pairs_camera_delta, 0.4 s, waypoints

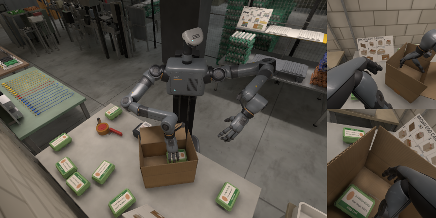R 69 260 1087, 6 44 90, 13 89 -44, 96, tips 17 -25 117, 30 114 118, 6 118 118, -19 118 114. L 341 110 957, -41 39 83, 42 -72 55, 96, tips 17 13 122, 29 -105 124, 6 -107 125, -18 -107 121. Base. Camera 1154, -4 -73 -68

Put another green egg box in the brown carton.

R: position x=-18 y=-39 z=-53 rotation rx=-3.6 ry=-0.7 rz=+0.4 thumb thumb_x=+0 thumb_y=-2 thumb_z=-1 index index_x=+0 index_y=+4 index_z=-2 middle middle_x=+0 middle_y=+2 middle_z=-1 ring ring_x=-1 ring_y=+2 ring_z=-1 | L: position x=+0 y=+0 z=+0 rotation rx=-0.4 ry=+0.0 rz=-0.1 thumb thumb_x=+0 thumb_y=+0 thumb_z=+1 index index_x=+1 index_y=-2 index_z=+0 middle middle_x=+0 middle_y=+0 middle_z=+0 ring ring_x=+0 ring_y=+0 ring_z=+0 | base forward=+0 left=+0 turn_left=+0.0
